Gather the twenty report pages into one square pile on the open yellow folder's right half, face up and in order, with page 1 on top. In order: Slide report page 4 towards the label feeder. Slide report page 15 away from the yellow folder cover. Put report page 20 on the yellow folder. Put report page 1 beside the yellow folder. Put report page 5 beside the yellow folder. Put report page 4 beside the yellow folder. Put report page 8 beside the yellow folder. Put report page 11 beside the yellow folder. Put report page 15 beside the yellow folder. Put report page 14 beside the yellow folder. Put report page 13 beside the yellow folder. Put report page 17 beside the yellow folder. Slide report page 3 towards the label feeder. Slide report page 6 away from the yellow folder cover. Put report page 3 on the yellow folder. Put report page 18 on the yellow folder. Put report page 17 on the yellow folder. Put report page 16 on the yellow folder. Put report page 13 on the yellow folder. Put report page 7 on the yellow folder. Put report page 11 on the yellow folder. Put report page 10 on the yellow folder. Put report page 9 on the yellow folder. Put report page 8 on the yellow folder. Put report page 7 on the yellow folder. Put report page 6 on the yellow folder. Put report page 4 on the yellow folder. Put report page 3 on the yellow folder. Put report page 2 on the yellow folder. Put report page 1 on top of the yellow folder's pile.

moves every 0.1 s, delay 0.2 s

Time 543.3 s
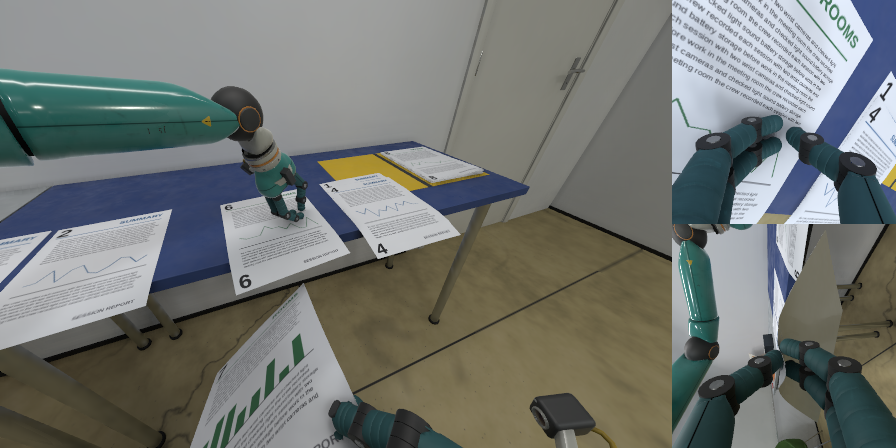C535 R505552263415519550516598491000t500491647i512505648m488505648e618527201 L477570365522590536548457577003t500511645i512491646m488491646e421505284 E500535

R543479519
R541476525500501501500
R538473528
R536472529500501500500
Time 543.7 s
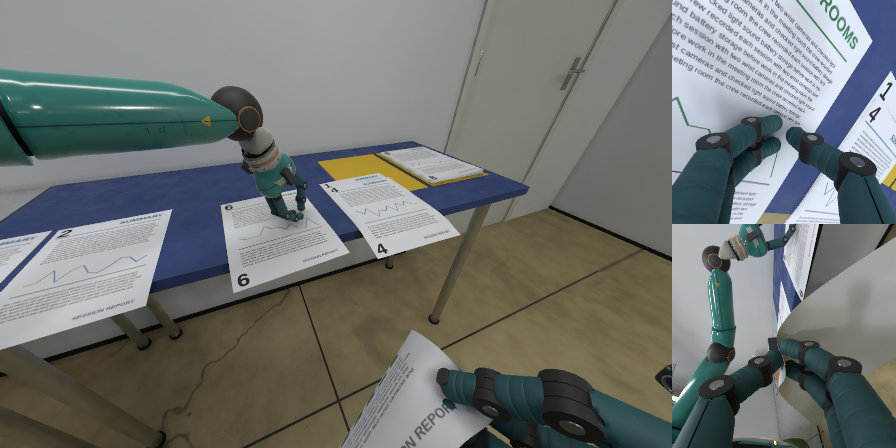C535 R524544268416518551515598491000t500491647i512505648m488505648e629512196 L477569365522590536548457577003t500511645i512490647m488490647e421505284 E500535

R534470529500502500500 L499500499
R532469530e512466510 L499495499
R530467531501503501500e510466511 L499486500
R527464532501504501500e508468509 L498472501i500500499m500501500
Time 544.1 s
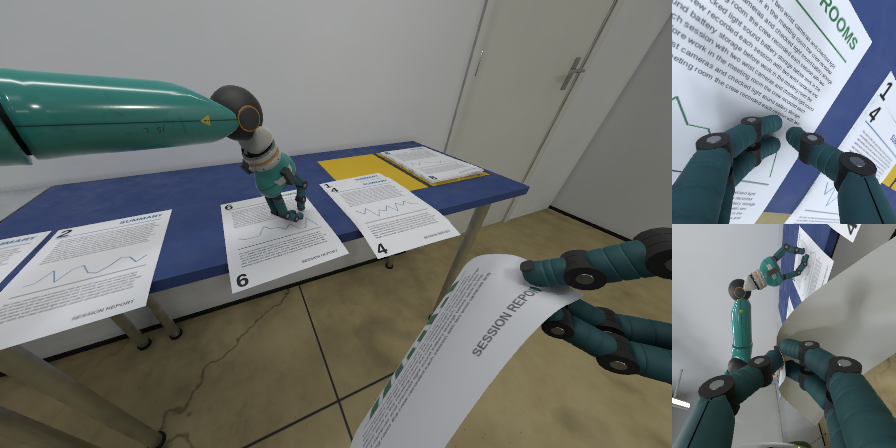C535 R539531281416518552515598490000t500491647i512505648m488505648e638495201 L477569364522591536548458577004t500511645i512489647m488489647e421505283 E500535

R523464531500504500500 L497464503i500502499m500502500
R522463531500504500500 L493463506i500503499m500503499
R522464532501504501500 L492473506
R520463534501504501500 L495485504
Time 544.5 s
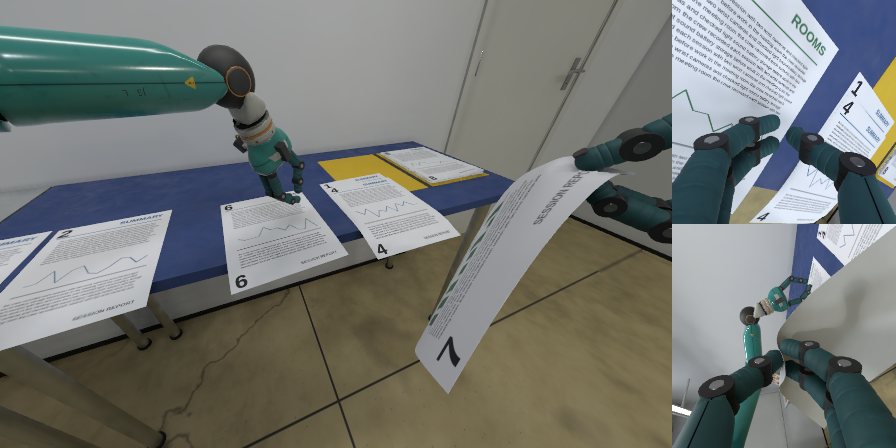C535 R551516295419518556515598490000t500491647i512505648m488505648e642480207 L476557365522590536548457577005t500511645i512489647m488489647e418500285 E500535

R518463536500505500500
R515464537500505500500
R512466538501505501500
R509469538501505501500 L500500500
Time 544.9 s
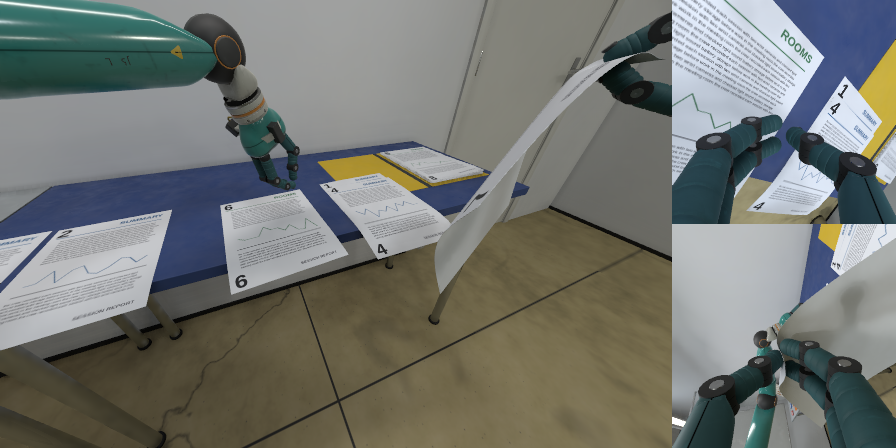C535 R560499310422518561514598489000t500491647i512505648m488505648e642467213 L474551367523591536548458577003t500511645i512490647m488490647e417496286 E500535

R507473537500504500500
R502482533500503500500e497500523 Le499500500
R497491529501503500500e498511522 Le499500500
R494495528501503500500e496510524
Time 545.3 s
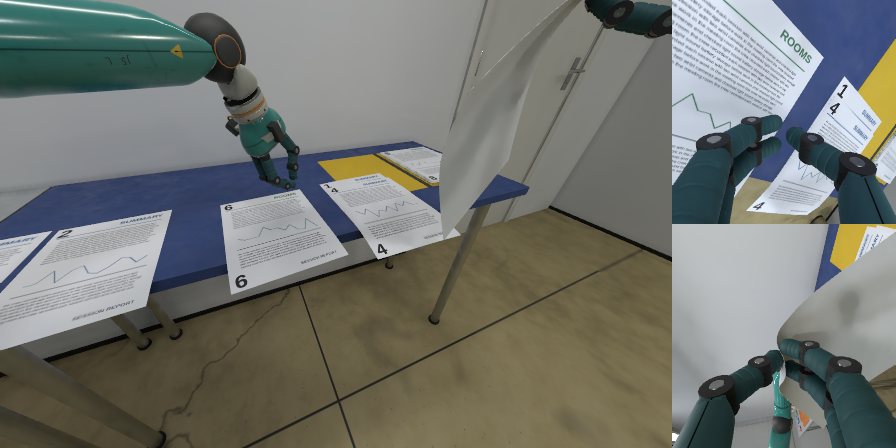C535 R564487327426518565513598488000t500491647i512505648m488505648e641459223 L474551367522591536548458577003t500511645i512490647m488490647e417496286 E500535

R491495531500503500500e494510529
R487497537
R484498543500502501500
R482499547501503501500
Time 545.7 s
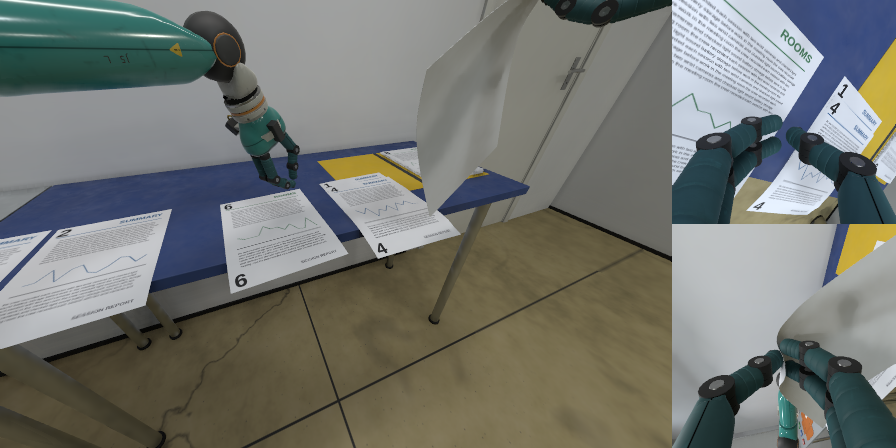C535 R560484340428518567513598488000t500491647i512505648m488505648e639463234 L474550367522591536548458577003t500511645i512490647m488490647e416496286 E500535

R481500549500504500500
R481499550
R481499550500503500500
R480501551500504500500
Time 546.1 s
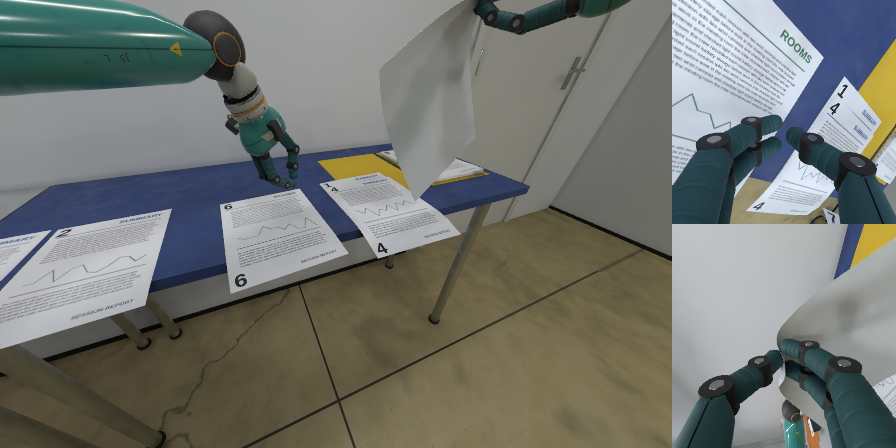C535 R552484361431517570512598488000t500491647i512505648m488505648e631465253 L474550367522591536548458577003t500511645i512490647m488490647e416496286 E500535

R481500551500504500500
R481499550500503500500
R483500544500503500500 L500500500
R491501525
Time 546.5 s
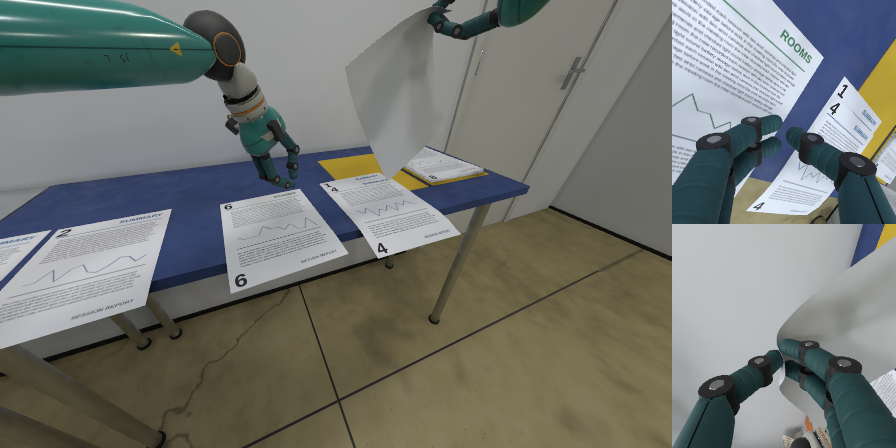C535 R543484384433518573512598487000t500491647i512505648m488505648e617467272 L474550367522591536548458577003t500511645i512490647m488490647e416496286 E500535

hold
hold
R501500499
hold
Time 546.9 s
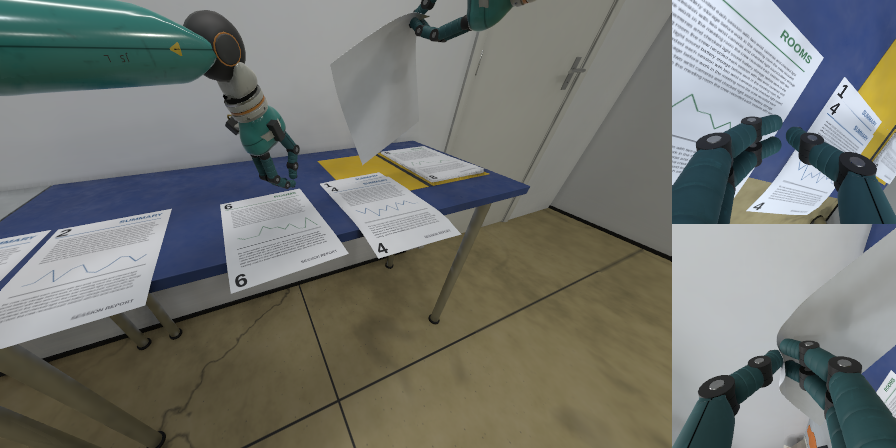C535 R540484393435518574512598487000t500491647i512505648m488505648e607468281 L474550367522591536548458577003t500511645i512490647m488490647e416496286 E500535

hold
hold
L500500501
hold
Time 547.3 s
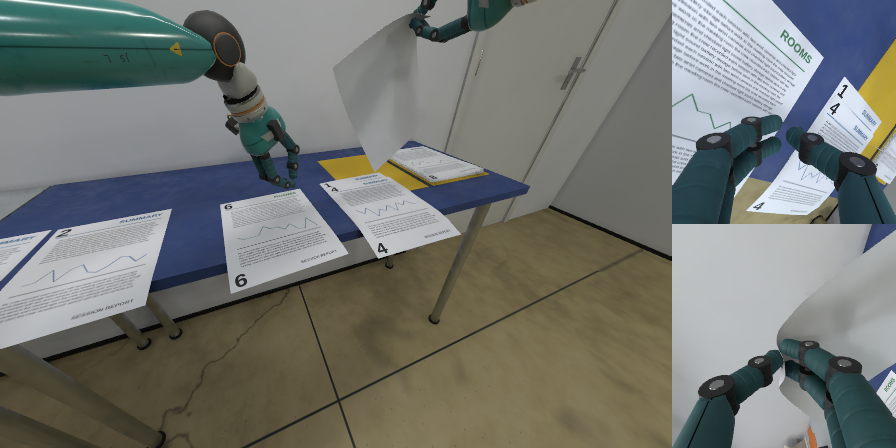C535 R540484393435518574512598487000t500491647i512505648m488505648e607468281 L474550367523591536548458577003t500511645i512490647m488490647e416496286 E500535

hold
hold
hold
hold
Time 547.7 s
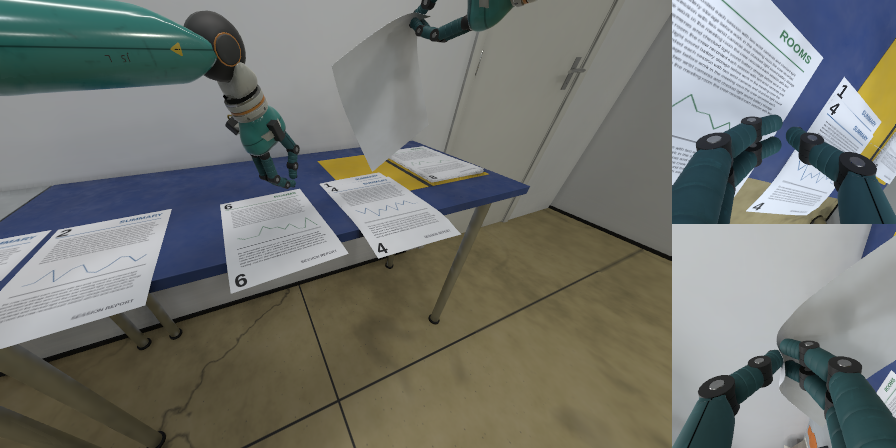C535 R540484393435518574512598487000t500491647i512505648m488505648e607468281 L474550367523591536548458577003t500511645i512490647m488490647e416496286 E500535

B501498501
B504495502
B508491504
B511487506
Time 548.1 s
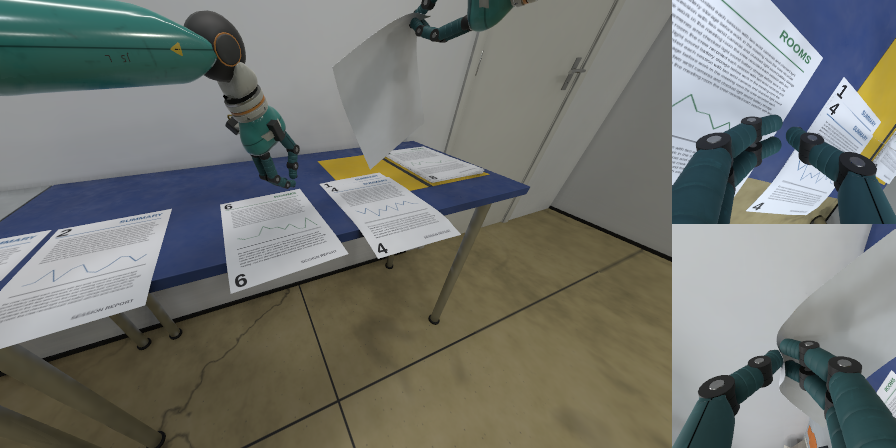C535 R540484393435518574512598487000t500491647i512505648m488505648e607468281 L474550367523590536548457577003t500511645i512490647m488490647e417496286 E500535

B515483508
B518480510
B521477511
B523473513
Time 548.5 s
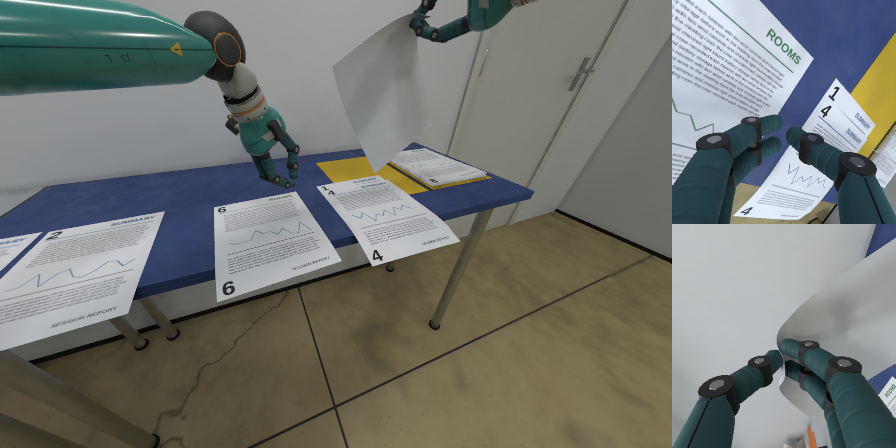C535 R540484393435518574512598487000t500491647i512505648m488505648e606468280 L474550367523590536548457577003t500511645i512490647m488490647e416496286 E500535

B525471514
L501501500 B528469515
B530467516
B531465517
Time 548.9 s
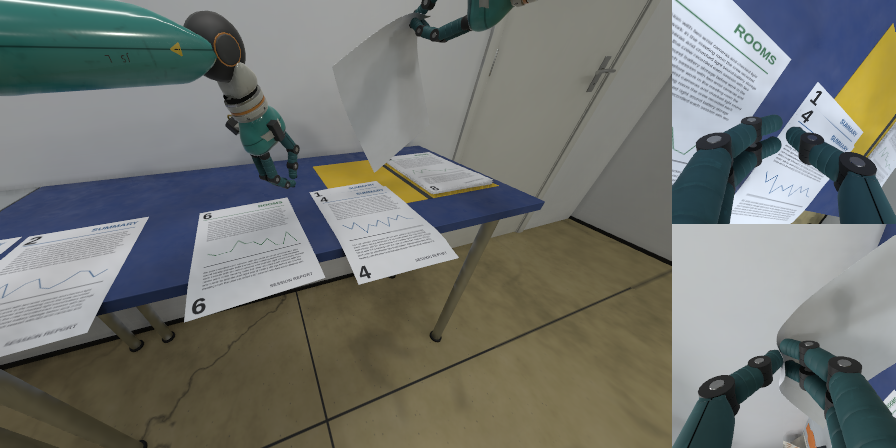C535 R540484393435518574512598487000t500491647i512505648m488505648e606468279 L474550367523591536548458577003t500511645i512490647m488490647e415496285 E500535

B531464518
B532463518
B532463518
B533463518
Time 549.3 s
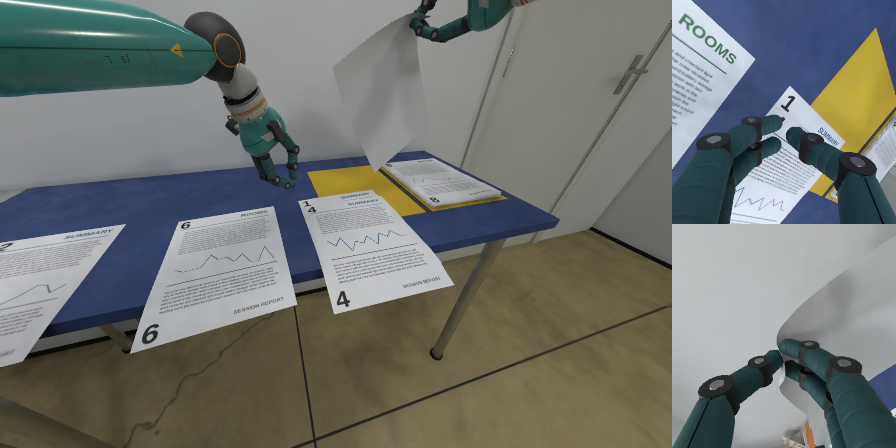C535 R540484393435518574512598487000t500491647i512505648m488505648e606468278 L474551367523591536548458577003t500511645i512490647m488490647e415496285 E500535

B532464518
B530466516
B528468516
B527470515
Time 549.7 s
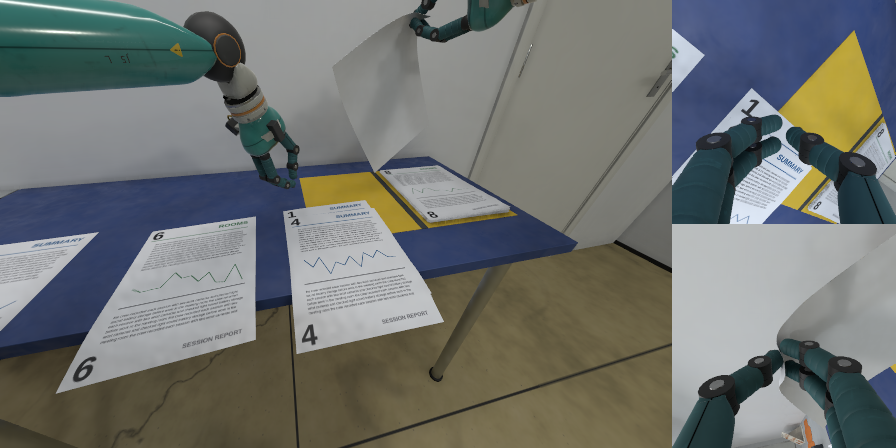C535 R540484393435518574512598487000t500491647i512505648m488505648e605468278 L474551367522591536548458577003t500511645i512490647m488490647e415496285 E500535

B525472514
B523474512
B520477511
B516481509
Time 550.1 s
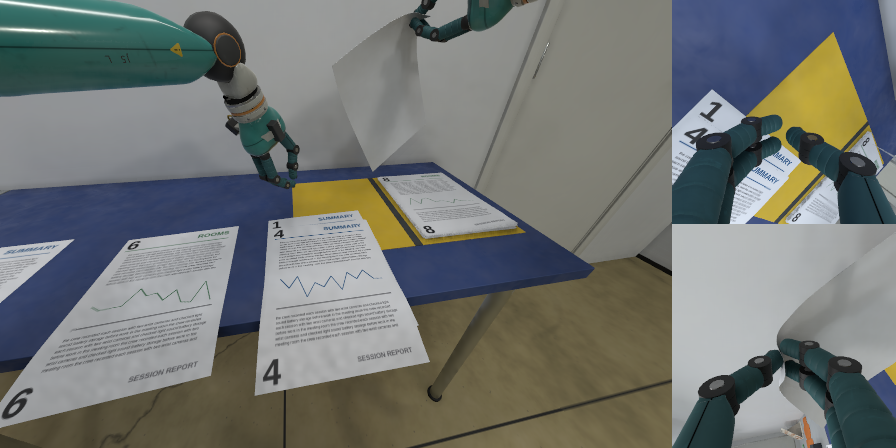C535 R540484393435518574512598487000t500491647i512505648m488505648e606468279 L474551367522591536548458577003t500511645i512490647m488490647e415496285 E500535

B513485507
B510489505
B506492504
hold
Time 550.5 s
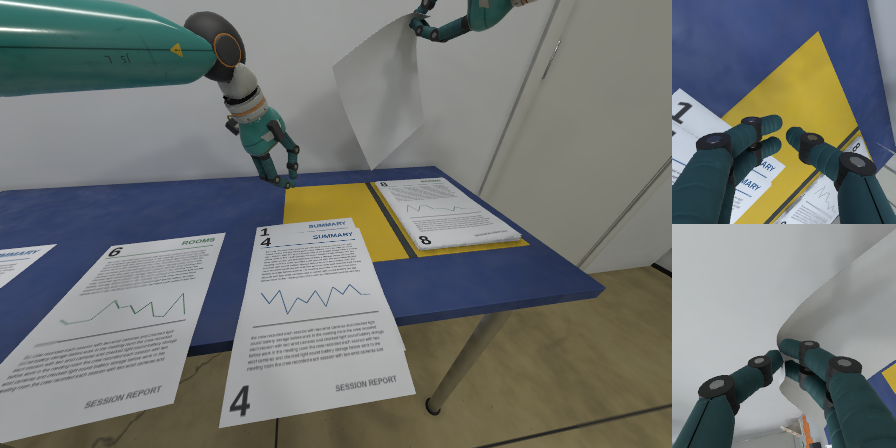C535 R540484393435518574512598487000t500491647i512505648m488505648e606468280 L474551367522591536548458577003t500511645i512490647m488490647e416496286 E500535

hold
hold
hold
hold
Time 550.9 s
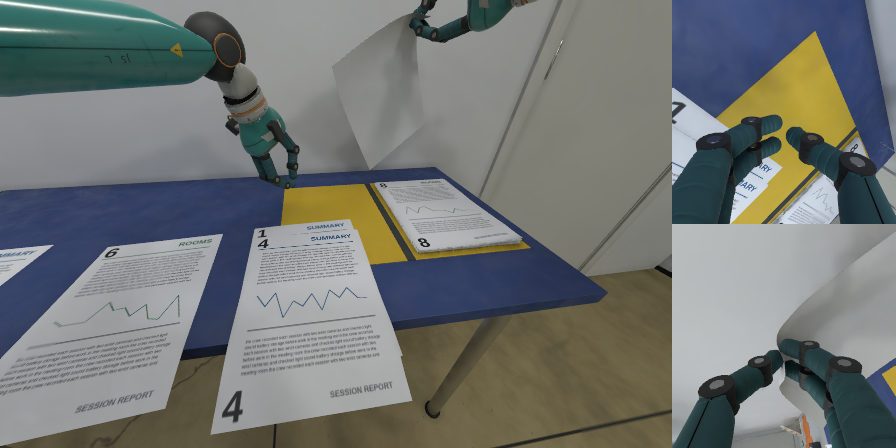C535 R540484393435518574512598487000t500491647i512505648m488505648e607468281 L474550367522591536548458577003t500511645i512490647m488490647e416496286 E500535

hold
hold
hold
hold
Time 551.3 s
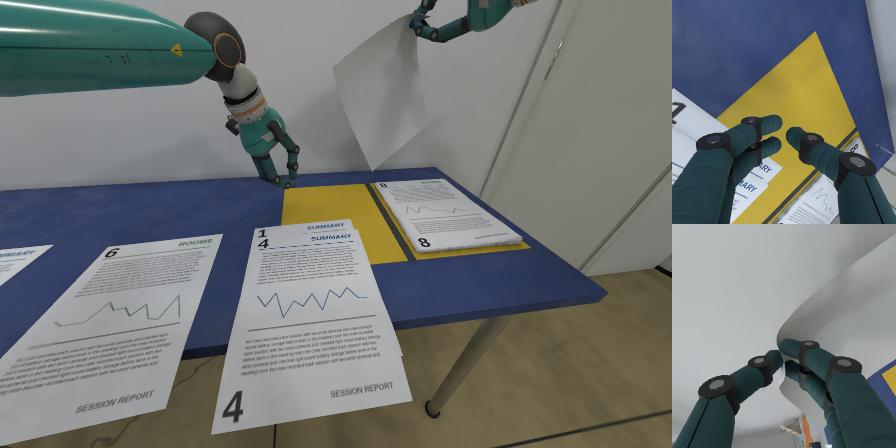C535 R540484393435518574512598487000t500491647i512505648m488505648e607468281 L474551367522591536548458577003t500511645i512490647m488490647e416496286 E500535

hold
hold
hold
hold
